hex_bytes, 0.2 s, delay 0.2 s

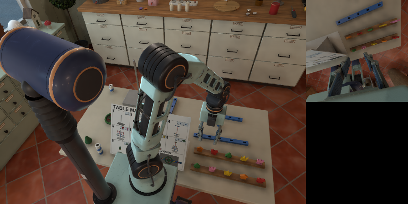R 186 824 540, -4 99 -11, 94 0 -34, 53. Base. Camera 1065, -6 72 69, 100 8 0

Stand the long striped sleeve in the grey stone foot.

7C259785580C75B8419DB800800800
